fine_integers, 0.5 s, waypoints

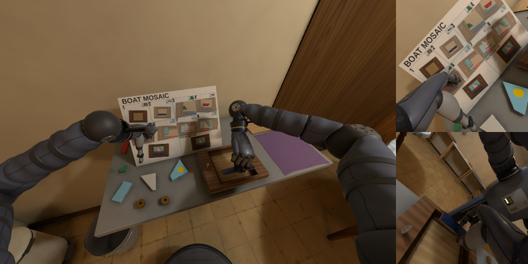R 416 -159 75, -26 19 -95, -95 -22 22, 8, tips 15 31 124, 16 64 125, 6 45 62, -10 43 56, -22 41 51. L 471 202 130, 0 0 -100, -100 0 0, 96, tips 15 12 123, 21 -106 124, 4 -106 125, -12 -107 122, -28 -104 102. Base. Camera 133 0 523, 73 0 -68, -1 -100 0
41604,-15927,7465,23867,-19498,-5029,814,1520,3149,12392,1553,6417,12498,634,4507,6229,-1006,4331,5561,-2187,4147,5113,47133,20241,13026,22222,-22199,-4,9600,1513,1201,12308,2107,-10568,12423,402,-10622,12529,-1249,-10688,12155,-2810,-10442,10219,0,0,0

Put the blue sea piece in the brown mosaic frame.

41412,-15885,4491,24028,-19123,-5266,0,1601,4205,12081,1702,5313,12195,634,4512,6225,-1019,4361,5533,-2126,4081,5125,47153,20198,13067,22220,-22203,-3,9600,1513,1201,12308,2107,-10568,12423,402,-10622,12529,-1249,-10688,12155,-2810,-10442,10219,27,0,5
